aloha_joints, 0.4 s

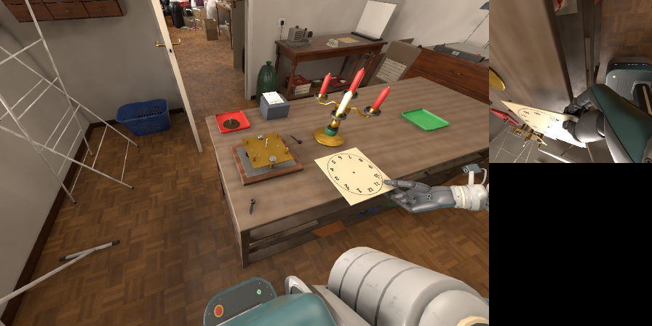R joints 122 132 -112 80 -54 91 -92, 234 -556 910, 72 69 6, 4 5 -100, 0, tips 15 41 123, 24 52 125, 6 52 125, -10 42 56, -22 42 51. Torso joints 640. Base. Head -20 50. Camera 122 -34 1357, 60 -21 -77, -34 -94 -1
[2.124, 2.309, -1.957, 1.391, -0.950, 1.591, -1.613, 0.00, 0.015, 0.041, 0.123, 0.024, 0.052, 0.125, 0.006, 0.052, 0.125, -0.010, 0.042, 0.056, -0.022, 0.042, 0.051, 0.640, 0.000, 0.000, 0.000, -0.348, 0.874]

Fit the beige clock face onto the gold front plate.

[2.044, 2.411, -1.834, 1.768, -0.957, 1.478, -1.323, 0.00, 0.024, 0.087, 0.089, 0.016, 0.025, 0.110, 0.004, 0.028, 0.108, -0.011, 0.042, 0.057, -0.021, 0.042, 0.051, 0.640, 0.000, 0.000, 0.000, -0.347, 0.873]
